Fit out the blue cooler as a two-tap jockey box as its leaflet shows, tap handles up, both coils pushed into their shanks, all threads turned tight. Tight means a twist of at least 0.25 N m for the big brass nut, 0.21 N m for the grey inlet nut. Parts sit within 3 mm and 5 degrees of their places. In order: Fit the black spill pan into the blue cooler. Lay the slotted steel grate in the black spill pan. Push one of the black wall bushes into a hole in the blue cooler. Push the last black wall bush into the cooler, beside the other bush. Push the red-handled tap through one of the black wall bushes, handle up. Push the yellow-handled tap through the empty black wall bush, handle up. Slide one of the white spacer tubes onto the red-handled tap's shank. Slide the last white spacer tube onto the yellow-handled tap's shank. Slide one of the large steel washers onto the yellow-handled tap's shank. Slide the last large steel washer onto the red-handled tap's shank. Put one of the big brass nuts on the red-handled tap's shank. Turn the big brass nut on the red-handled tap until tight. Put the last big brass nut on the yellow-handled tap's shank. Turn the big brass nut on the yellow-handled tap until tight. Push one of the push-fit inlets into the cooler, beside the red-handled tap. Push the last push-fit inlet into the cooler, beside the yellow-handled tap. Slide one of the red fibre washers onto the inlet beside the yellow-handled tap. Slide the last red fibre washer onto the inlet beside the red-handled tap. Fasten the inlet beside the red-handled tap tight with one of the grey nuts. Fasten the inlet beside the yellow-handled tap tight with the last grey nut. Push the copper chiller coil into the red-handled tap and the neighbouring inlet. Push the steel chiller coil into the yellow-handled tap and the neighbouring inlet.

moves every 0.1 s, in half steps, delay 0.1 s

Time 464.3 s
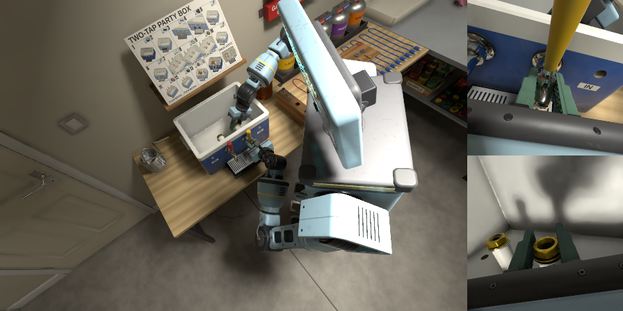C562 R464738412460588475575547547030e539658469 L484730390449534579584499554023e498733273

R510504507537502444500
R512502508543502436500
R514500508544502432500e387472406
R514496508544502432500
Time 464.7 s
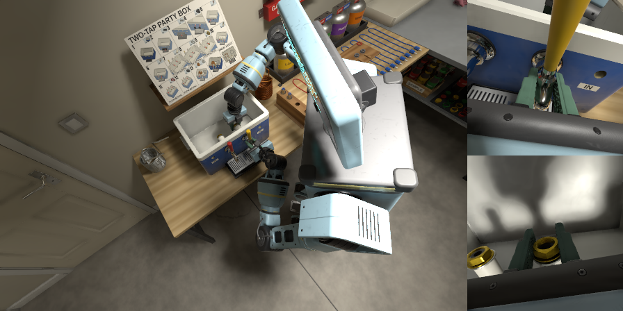C562 R466739414501600500584499554030e517651454 L484730390449534579584499554023e498733273

R512494508539502439500
R509492504532502449500
R505494502519502469500
R503496499508502488512
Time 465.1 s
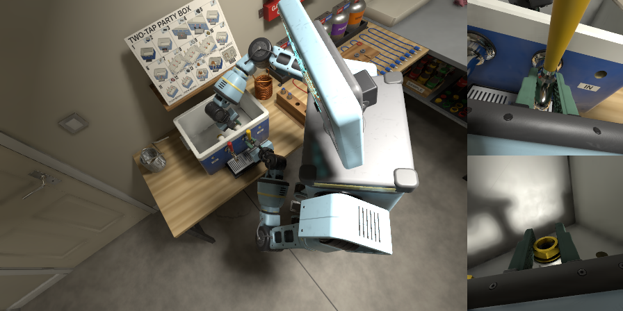C562 R469738416542587526573451547030e503654438 L484730390449534579584499554023e498732273

hold
hold
hold
R499502502497500503500
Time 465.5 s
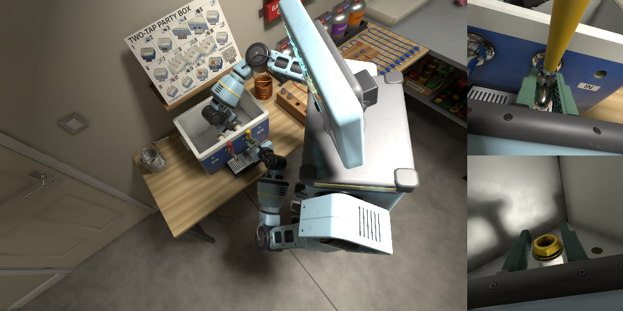C562 R469738415543586527573450546042e502654437 L484730390450534579584500554023e498732272

R496504500486500520500
R491504496475500541500e552478568
R489504495465500557500e577480590
R488504492459500565500e596494597
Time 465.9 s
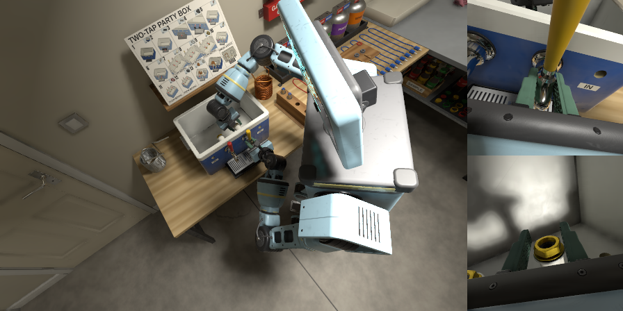C562 R467739415518598512583478552042e512651450 L484730390450534579584499554023e498733272

R486500492456500568500
R484496491457498566500
R488498492461498561500
R490496493465500552460
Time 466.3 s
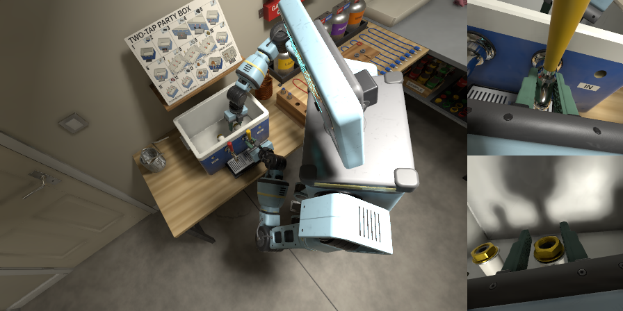C562 R464738412466592478577540549042e535656467 L484730390450534579584500554023e498732272

R495496498480500530460
R498500499493500510462
hold
R498500499502500496500
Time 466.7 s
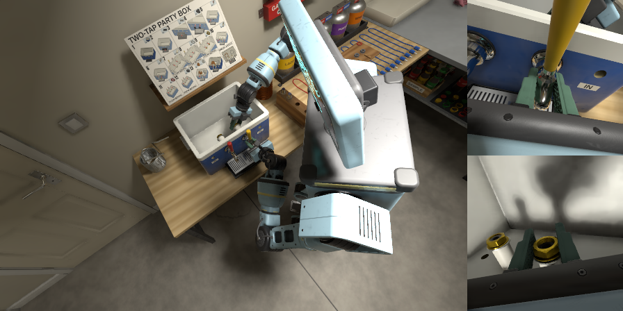C562 R464738412458587473574550546030e542659470 L484730390449534579584500554023e498732272

R501502503514500480500
R506504505527500460500
R510504507537502444500e403456443
R511504509541502435500e388458422
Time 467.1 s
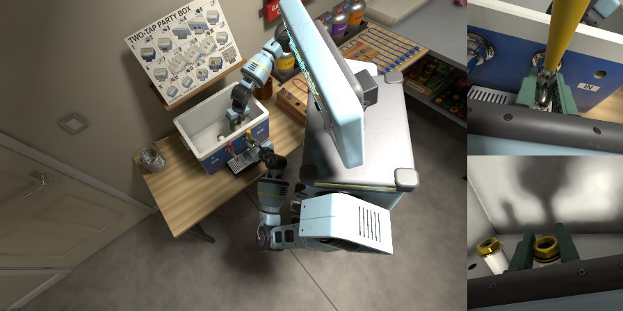C562 R466739413488599492584514553030e529653464 L484730390449534579584499554023e498733273

R513500510544502432500
R514496508544502432500
R512494508542502438500
R509494504534502450500
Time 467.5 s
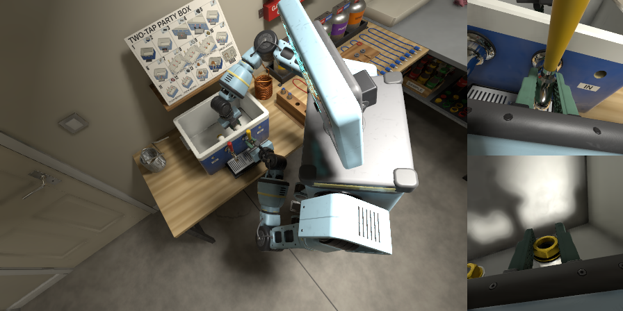C562 R468739415530593519579464550030e507651444 L484730390449534579584499554023e498733273

R505494502520500470500
hold
R501498498
hold
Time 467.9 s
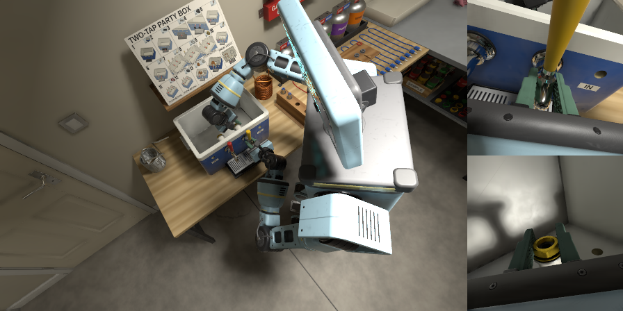C562 R469738416542587527573450546030e503653437 L484730390449534579584499554023e498733272

R499498497499500497512
hold
R500500500500500500500
hold
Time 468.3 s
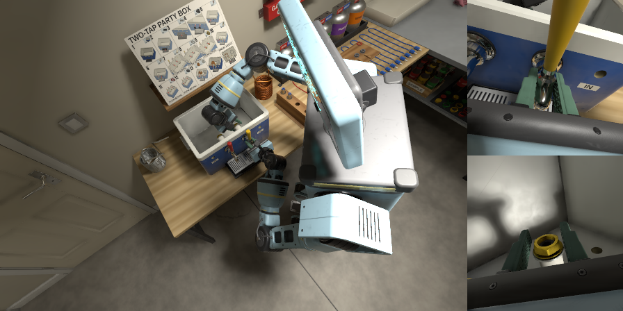C562 R469738415543586526573450547042e502654437 L484730390450534579584500554023e498732272

R499502502498500504500
R496504498486500520500
R493506497475500541500e552476568
R488504497465502557500e578478589
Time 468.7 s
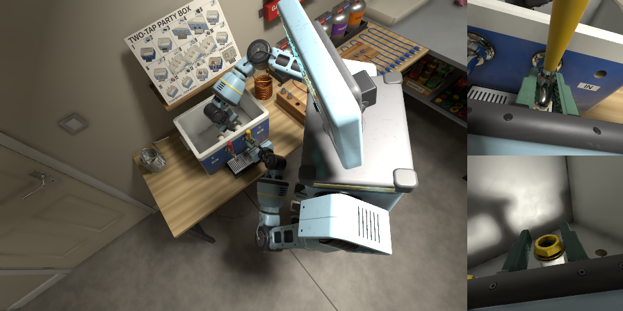C562 R468739415524596515581472551042e508651444 L484730390450534579584499554023e498733273

R487504494459500565500e596496597
R484500491456500568500e608512596
R487500490457500566500
R486496492461500561500
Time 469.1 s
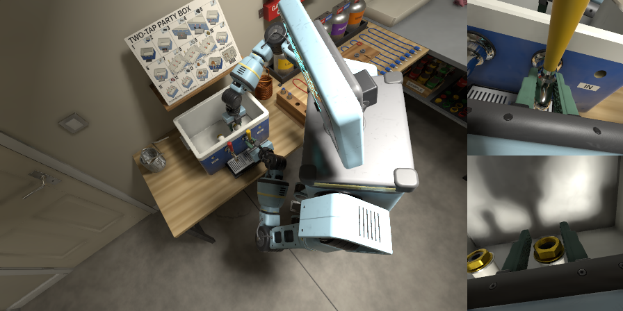C562 R465739413475596485581529550042e529653464 L484730390450534579584500554023e498733272

R487494494467500553460
R495498498480500530460
R498500499493500510460
hold
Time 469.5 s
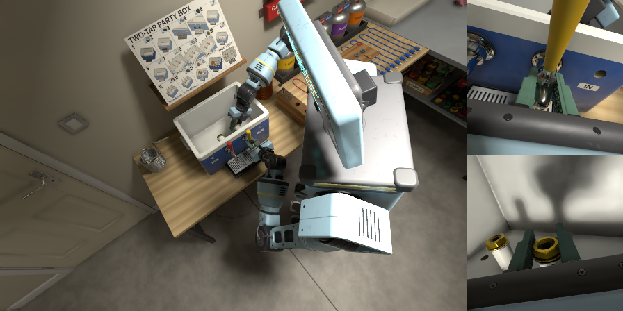C562 R464738412458587474574549546030e541658470 L484730390449534579584500554023e498733273

R498500499502500496500
R502502501512500479500
R506504505525500459500
R510504507537500444500
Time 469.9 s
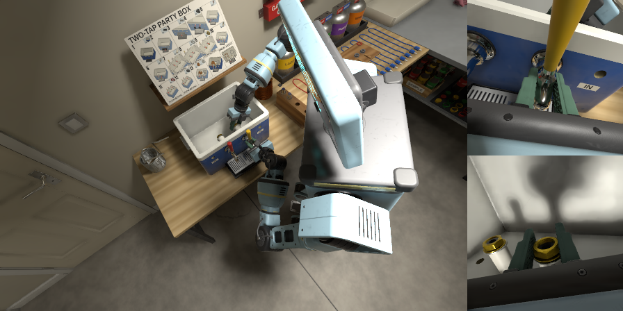C562 R465739413477596485581528551030e534655467 L484730390449534579584500554023e498733273

R512502508541502435500e389460421
R514500508542502431500
R514496508544502432500
R512494508540502437500
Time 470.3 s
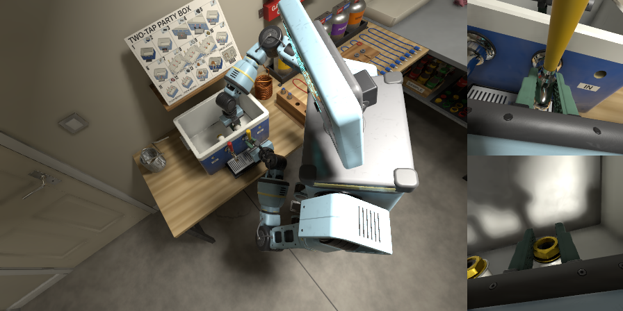C562 R468739415525595516581470551030e512650449 L484730390449534579584499554023e498733273

R509492504533502447500e431534420
R504494500519502469500e464532455
R501496498507500490512
R499498497501500498500
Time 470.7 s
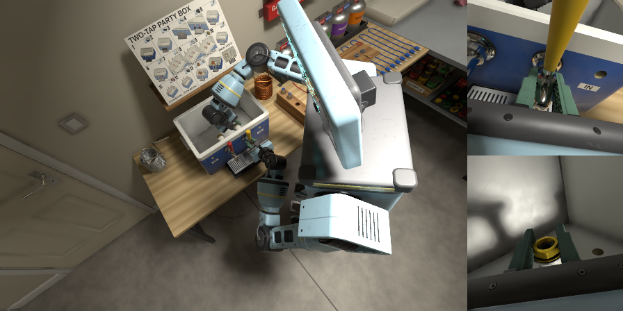C562 R469738415542587526573450546037e503655438 L484730390449534579584499554023e498733272

R501500498
hold
R500500500498500504500
R496502498486500520500
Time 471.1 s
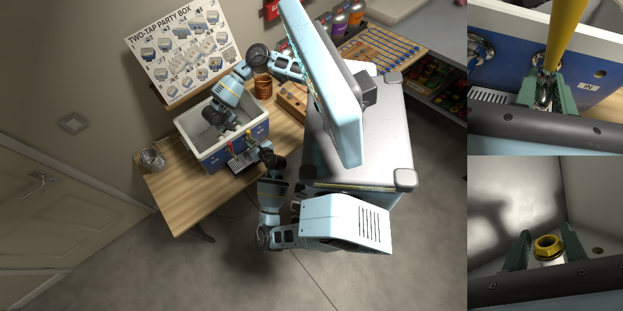C562 R469738415542587526573451547042e503655438 L484730390450534579584499554023e498732272

R493504497475500541500
R488504497465502557500
R485504493459500565500
R484502493456500568500
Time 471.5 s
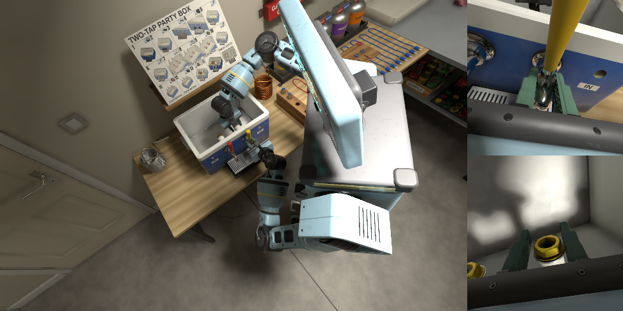C562 R466739414505600504585493553042e519653456 L484730390450534579584500554023e498732272

R486498492457500566500e611524579
R488496492461500561500e603528563
R491494491468500551460
R495500496480500530460
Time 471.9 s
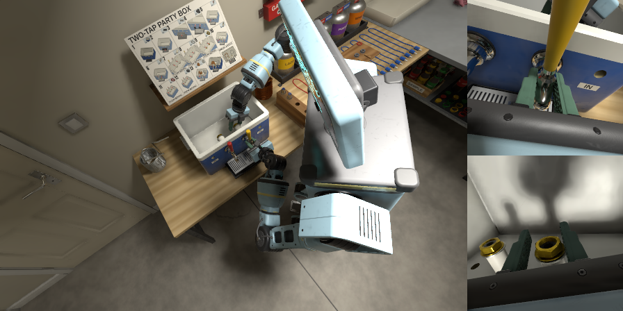C562 R464738412462590476576544547041e540659469 L484730390450534579584500554023e498732272

R498500499492500512460
hold
R497500501502500496500
R501502503513500477500
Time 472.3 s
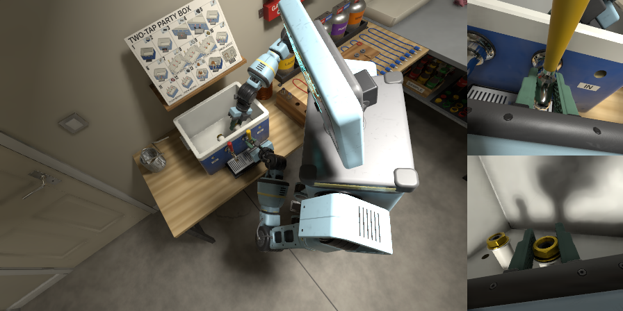C562 R464738412459587474574549546030e542660470 L484730390449534579584500554023e498732272

R506504505525500459500
R509504509537500444500
R511502509542502433500
R513500510545502430500
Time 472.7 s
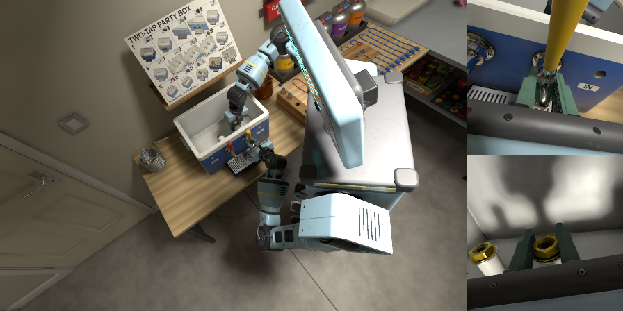C562 R466739414502600500585499553030e524654460 L484730390449534579584499554023e498733273

R511496509544500432500e392486400
R512494508539500439500e407500400
R508492506532502449500e428512412
R504494502520502470500
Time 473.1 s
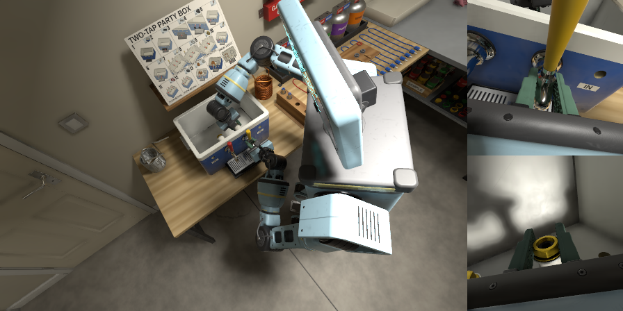C562 R469738415538589523576455548030e505654440 L484730390449534579584499554023e498733273

R500496500508500488512
hold
hold
hold
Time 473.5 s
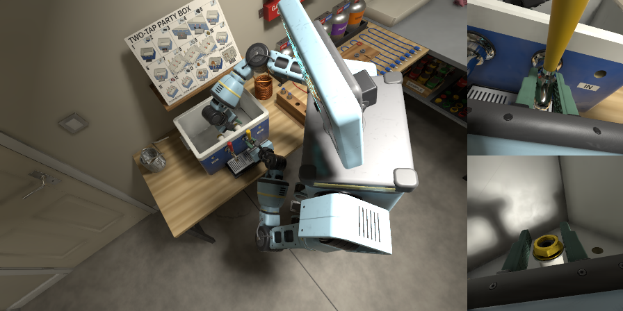C562 R469738415543587526573450546042e503655438 L484730390450534579584500554023e498732272

R500502500498500504500
R498504499486500520500
R493504497475500541500
R488504497465500557500
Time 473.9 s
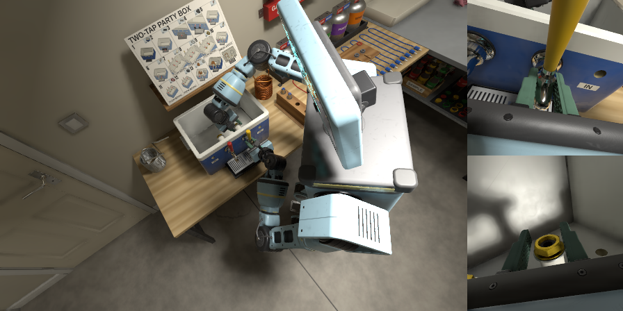C562 R468739415529594518580466550042e508653445 L484730390450534579584499553023e498732272

R485504493460500563500
R486502492456500568500e609510594
R486498492456500568500
R488494492459500560500
